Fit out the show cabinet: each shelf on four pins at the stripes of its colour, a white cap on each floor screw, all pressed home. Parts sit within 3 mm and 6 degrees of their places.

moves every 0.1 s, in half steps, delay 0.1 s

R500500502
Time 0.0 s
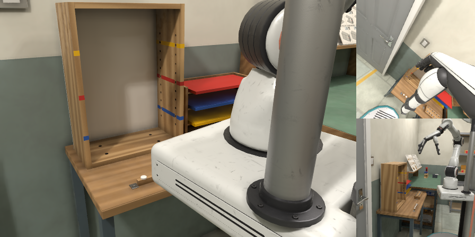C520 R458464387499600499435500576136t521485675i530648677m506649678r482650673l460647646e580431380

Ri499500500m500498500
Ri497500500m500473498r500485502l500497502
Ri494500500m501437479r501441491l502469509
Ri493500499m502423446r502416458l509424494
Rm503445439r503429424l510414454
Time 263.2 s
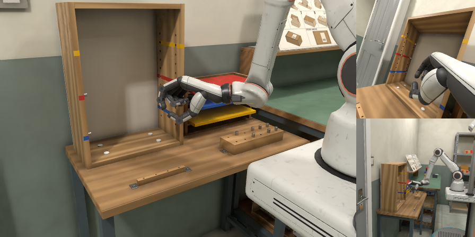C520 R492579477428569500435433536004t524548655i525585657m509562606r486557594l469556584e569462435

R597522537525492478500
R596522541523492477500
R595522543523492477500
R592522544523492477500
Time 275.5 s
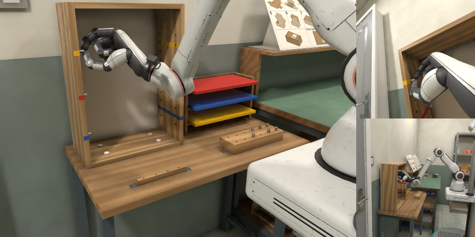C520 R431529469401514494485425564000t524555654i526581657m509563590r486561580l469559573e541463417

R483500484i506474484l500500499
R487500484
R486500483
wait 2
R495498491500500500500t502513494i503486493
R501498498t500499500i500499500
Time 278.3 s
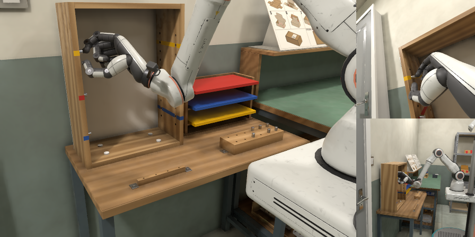C520 R431532468401513495487426566010t524545655i525589655m509562605r486557594l470555585e539464418

R506500502501500498500i500499503
R509500504t500502500i500496501
R518500510502504496500i501496498
R527498514501508494500t501507497i502491495m500500497r500500497l500501497
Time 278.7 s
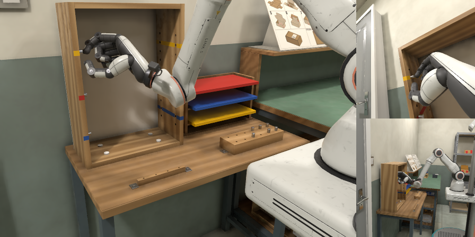C520 R432533468401513496487426566008t524546655i525587659m509562605r486557594l470555585e539464418

R536502513500514489500t501512495i502488493m500499495r500500496l501500496
R539508510501520483500t500500501i500501501m500500501r500500501l500500501
R544516510501526478500t500497503i499505503
R550524511501526477500m500500503l500500502
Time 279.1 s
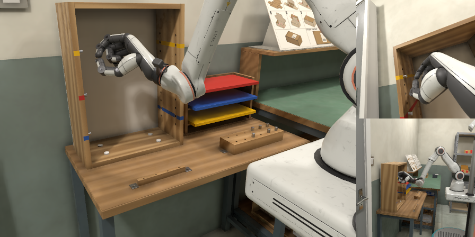C520 R440535472403523508488427567000t525552653i526581655m509561603r486557592l470555583e544459415

R557532514502526475500m500500501l500500501
R561534515500526474500
R564538514500526474500
R566540513500526474500
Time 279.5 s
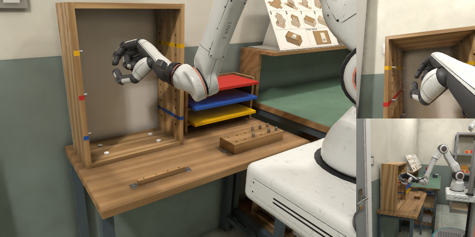C520 R453543476413540527489429569003t525549655i526584657m509562605r486557594l469555585e549453409

R568544514498526473500
R570544515498526473500
R574544516498526473500
R575546517498524473500
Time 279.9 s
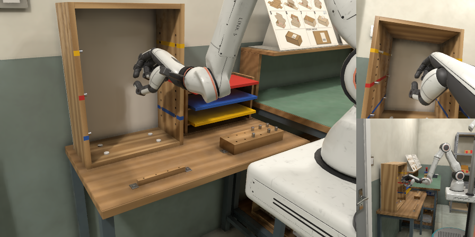C520 R469554481429557542489432572003t525549655i526584657m509562605r486557594l469555585e553449405

R575546517497524472500
R578546516497524471500
R578542516497524471500
R580542517495524472500
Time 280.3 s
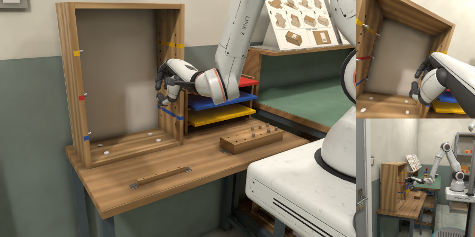C520 R487565485451570551488436576003t525549655i526584657m509562605r486557594l469555585e555448404

R582540518495524472500
R585542519496524470500
R585540519496522470500
R587538520493522471500
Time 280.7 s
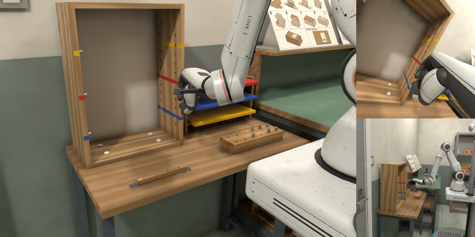C520 R506575489476580555488442580003t525549655i526584657m509562605r486557594l469555585e556447404

R589534521493522471500
R589532521494522469500
R589532521494520469500
R591530522493520471500
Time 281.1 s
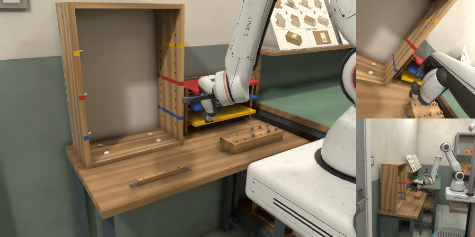C520 R526584493502586552489449585003t525549655i526584657m509562605r486557594l469555585e557448407

R593528521491520470500
R592526518489520469500
R586526517489520469500
R584526517489518469500
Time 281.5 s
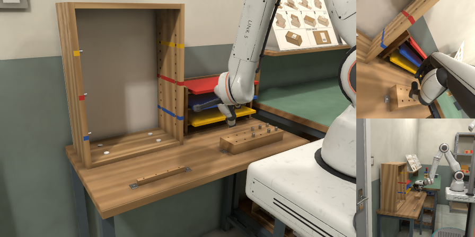C520 R548590496528586543491458590003t525549655i526584657m509562605r486557594l469555585e558450412

R580528517489518469500
R574526516488518471500
R557526514488516473500
R544526510488514473500
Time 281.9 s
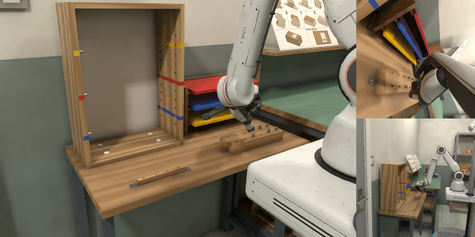C520 R565596499551581529496469595003t525549655i526584657m509562605r486557594l469555585e558454419

R527524507488510477500
R513520506490508483500
R506516502
R502512501
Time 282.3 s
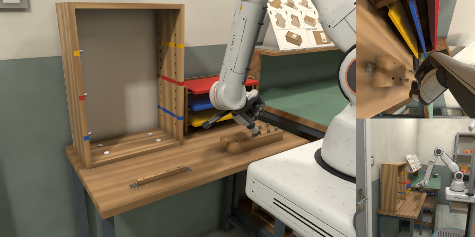C520 R571601500564575518499478598003t525549655i526584657m509562605r486557594l469555585e554460425

R500506500
R500502500
hold
hold
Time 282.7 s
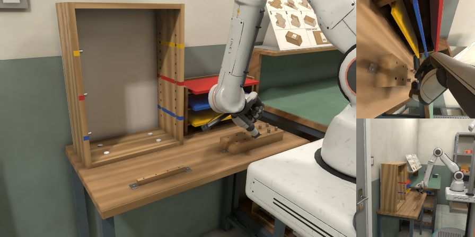C520 R571603500564575518499478597003t525549655i526584657m509562605r486557594l469555585e553462427

hold
hold
hold
R499500497
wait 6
R502506501
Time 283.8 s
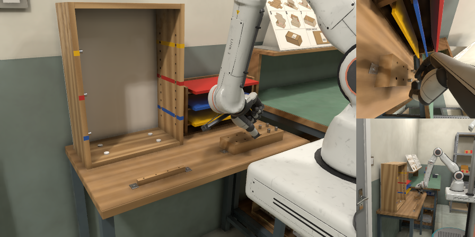C520 R571603499564575518499477597003t525549655i526584657m509562605r486557594l469555585e553462427

R501512503
R501514503
R500512500
R501508498
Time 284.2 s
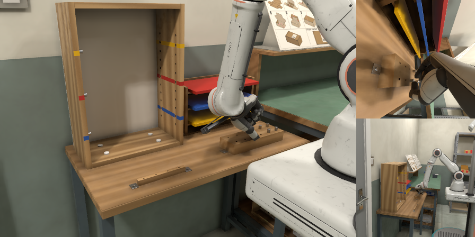C520 R571606500564575518499477597003t525549655i526584657m509562605r486557594l469555585e552464429

hold
hold
Rt499504500i500497500
Rt499506499i500495500
hold
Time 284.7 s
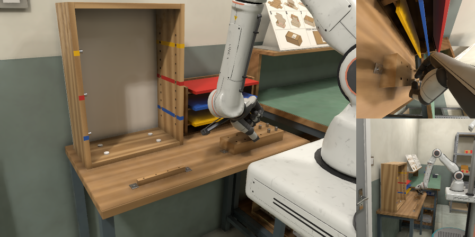C520 R571607500564575518499477597001t524550655i526583657m509562605r486557594l469555585e551465429

R503500499t500504500i500495500
Rt500503500i500498500
Rt500499500i500498499
R501500498t501499499m500500498r500500498l501501498
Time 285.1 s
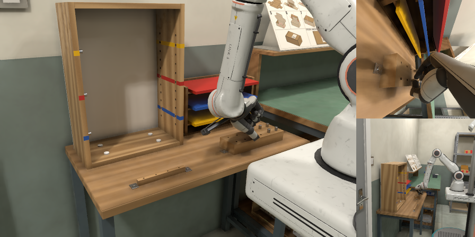C520 R571607500564575518499477597000t524555655i526580658m509561605r486557594l469555585e551465429

Rm500500496r500501496l501501497
Rr500500496l501501497
Rm500500497r500500497l500500497
Rr500500498
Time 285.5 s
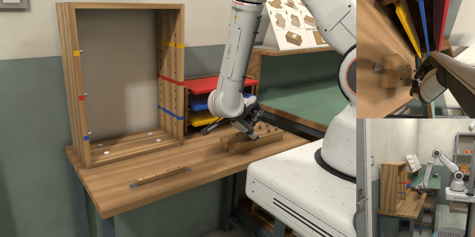C520 R571607500564575518499477597000t525553654i526580657m509562602r486557590l470556582e551465429

hold
Rm500500499
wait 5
R503498499
R503494499
R501488498
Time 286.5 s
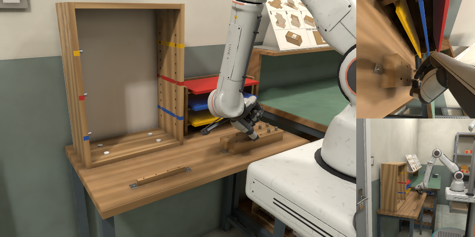C520 R571607500564575518499477597000t525553654i526580657m509562600r486557589l470556580e551465429

R500482500501498498500i500498499
R500476500500496496500t500501499
R497470497497494492500
R489472495496490485500
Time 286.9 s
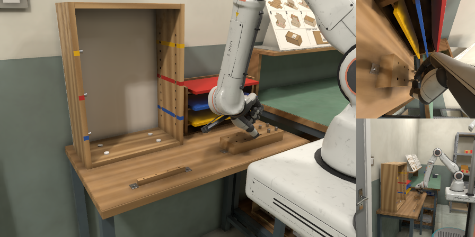C520 R571604500564574519497477597000t525553654i526579657m509562600r486557589l470556580e552463427

R480478491494484478500
R465482489492478473500
R454486485492478473500
R447490482492478473500
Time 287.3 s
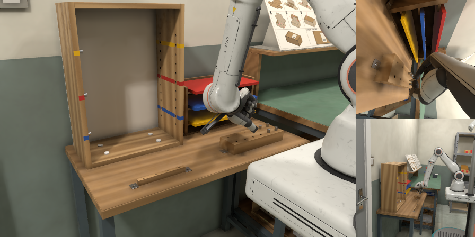C520 R566598499573564524482484597000t525553654i526579657m509562600r486557589l470556580e550461424

R441492479492476473500
R436494477492476473500
R430496476491476475500
R428498476491476475500
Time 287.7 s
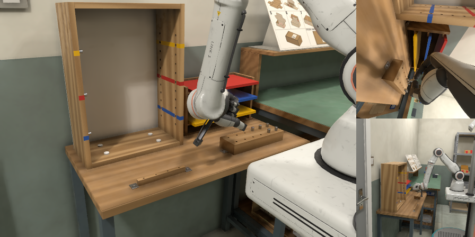C520 R553595495580549534463495593000t525553654i526579657m509562600r486557589l470556580e541463419

R425498477491476475500
R423500478491476475500
R421500481493476475500
R419500485494476473500
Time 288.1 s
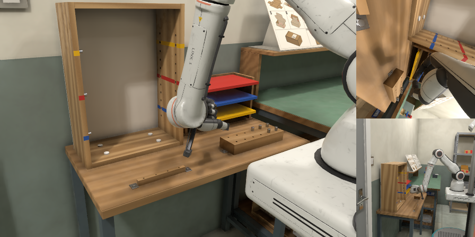C520 R536594491581535546447510584000t525553654i526579657m509562600r486557589l470556580e533467414

R417500491494476473500
R416500497493476475500
R414498502493474475500
R418498513496476474500
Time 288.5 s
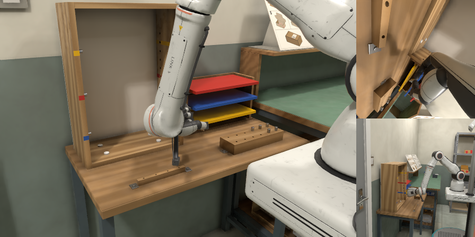C520 R517594489578521560437527573000t525553654i526579657m509562600r486557589l470556580e525472409

R418498524497476472500
R420498535497476472500
R425496544496476474500
R430496553498476473500
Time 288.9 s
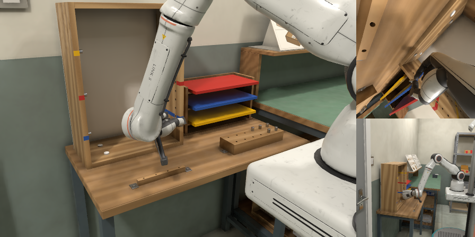C520 R498593494569507572433543560000t525553654i526579657m509562600r486557589l470556580e519479408

R434496559498476473500
R440496564498476473500
R446496566499476471500
R457498564499476471500
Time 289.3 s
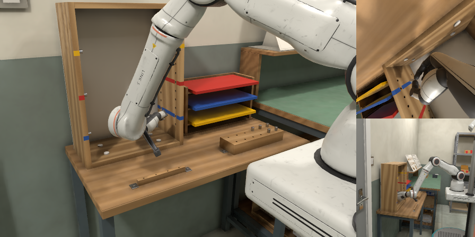C520 R482592507557494582436559549000t525553654i526579657m509562600r486557589l470556580e516487412

R467498562499476471500
R481498555501480472500
R493500547501482472500
R506500533499486478500
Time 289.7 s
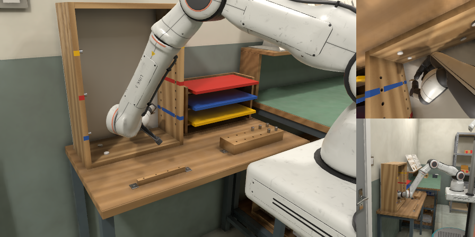C520 R473591521541482589444573540000t525553654i526579657m509562600r486557589l470556580e516494418

R512500523499490482500
R514498513499494491500
R514498508
R511496505
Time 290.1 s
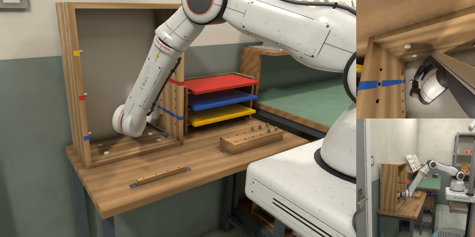C520 R473591526531477592452580536000t525553654i526579657m509562600r486557589l470556580e518495421

R507498503
hold
hold
hold
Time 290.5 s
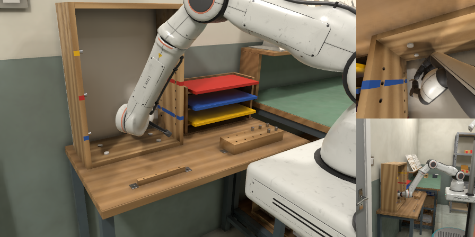C520 R475591527531477592452580536000t525553654i526579657m509562600r486557589l470556580e518495422

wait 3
R508500506505506493500t501504499i501496499
R512502512508510486500t501509497i501492496m500501498r500501498l500501498
R516504513507508490500t502513495i502488494m500500496r500501496l501501497
R518498510t502513494m500500496l501501497
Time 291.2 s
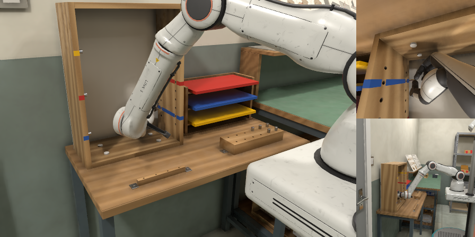C520 R476592529534472590459581541000t525553655i526579657m509562598r486558588l469557579e517498422

R517496507i503487493m500500496r499501496l501501497
R513498506m500500496r499501496l500501497
R513498506m500500496l500501497
R513498506m500501496r500501497l500501497
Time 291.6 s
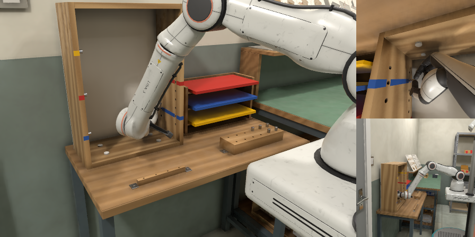C520 R479592530534471589459581542000t525554655i527579657m509562593r486559583l469558575e518499424

R516498509
R518498510m500502498r500502498
R518498510
hold
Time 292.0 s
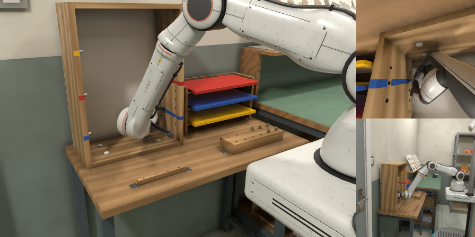C520 R479592530534471590459581542000t524554654i527579657m509564589r486560580l469559573e518499424

hold
R519498511t505519490i503480488m500500501
R523498512t505525486i504475484
R527498514i505475483
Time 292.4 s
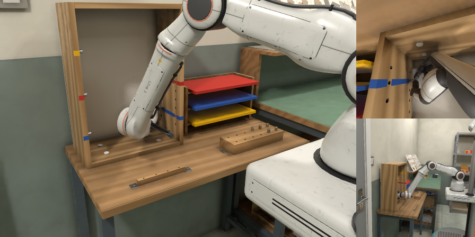C520 R480591531534471590459581542000t523554654i526580657m509564590r486561580l469559573e518498424

R528498516t505525486i506474483m500500499
hold
R530500515
hold
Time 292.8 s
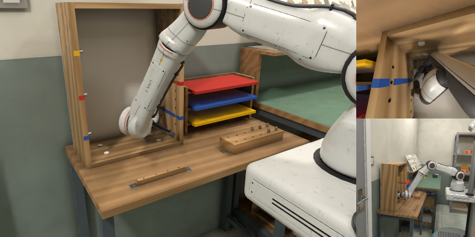C520 R481591532534471590459581542000t520555653i526580657m509564589r486561580l469559573e519498424

hold
hold
hold
R508500501t507523487i505476485r499501499
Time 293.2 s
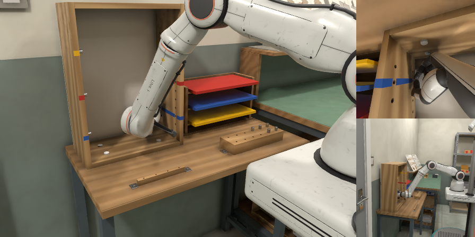C520 R482591532534471589459581542000t521555653i526579657m509564589r486561580l469559573e519498425

R503498497t506519490i504480488l500501499
R498498495t506516492i504483490
R494498493500498500500t505515493i503485492
R493500495504492495500t504512494i503487493
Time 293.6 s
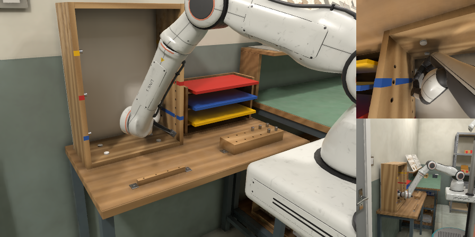C520 R482591532534471589459581542000t522555654i526579657m509564589r485561579l468560572e519498425

R497500497506484492500t503508496i502491496m500500499r500501499
R501502498507480490500t502506497i499494497
R503498499507482490500t502505497r500500499
R503500499503490493500t502507497
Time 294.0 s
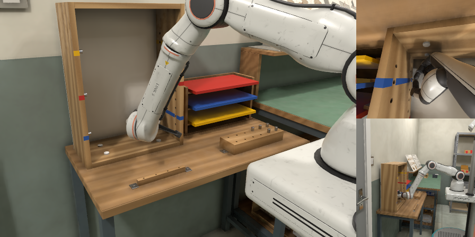C520 R480591531522466591460582540000t523554654i526579657m509564588r485562579l468560572e520498425

R503498499502496496500t501506497i501495497
Rm500500501
hold
hold
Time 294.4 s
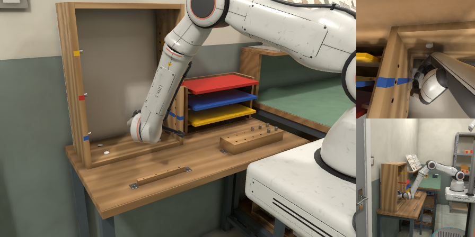C520 R479591531518464592460583540000t523554654i526579657m509564588r485561579l468560572e520497426

hold
R504498502
hold
hold
hold
